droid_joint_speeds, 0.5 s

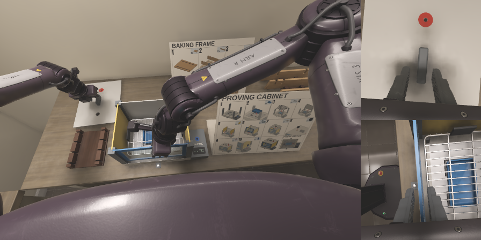R joints 99 17 -109 124 -51 -7 -76, 305 72 175, 1 35 -94, 100 0 1, 20. L joints 87 43 -123 59 -38 6 -63, 653 402 61, 36 2 -93, 5 -100 0, 33. Torso joints 892. Base. Head -6 60. Camera 123 -4 686, 49 -5 -87, -10 -100 0

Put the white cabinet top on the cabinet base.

[0.16, 0.16, 0.15, 0.15, -0.12, 0.19, 0.09, 0.82, -0.17, -0.16, 0.01, -0.29, 0.11, 0.10, -0.02, 0.70, 0.000, 0.000, 0.000, 0.000, 0.00, 0.00]
